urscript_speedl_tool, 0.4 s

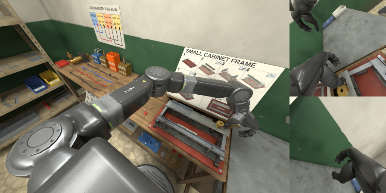R 619 342 104, 53 84 4, 77 -51 39, 33, tips 15 23 124, 24 70 125, 7 71 125, -10 40 66, -22 39 60. L 424 452 202, 0 100 1, -86 0 51, 46, tips 16 -15 124, 24 -76 125, 6 -77 125, -10 -40 66, -21 -40 59. Base. Head 34 46. Camera 578, -1 72 69, 100 1 0

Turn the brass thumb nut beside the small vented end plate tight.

speedl(in_tool([-0.001, -0.001, -0.002, 0.00, 0.00, 0.00]), a=5) # right
rq_move(169) # right
set_thumb([0.000, 0.000, 0.000]) # right
set_index([0.000, 0.000, 0.000]) # right
set_middle([0.000, 0.000, 0.000]) # right
set_ring([0.000, 0.000, 0.000]) # right
set_little([0.000, 0.000, 0.000]) # right
speedl(in_tool([-0.019, 0.086, 0.001, 0.00, 0.00, 0.00]), a=5) # left
rq_move(138) # left
set_thumb([-0.003, -0.001, 0.002]) # left
set_index([0.000, 0.000, 0.000]) # left
set_middle([0.000, 0.000, 0.000]) # left
set_ring([0.000, 0.000, 0.000]) # left
set_little([0.000, 0.000, 0.000]) # left
set_base([0.000, 0.000, -0.002])
set_head([0.00, 0.00])
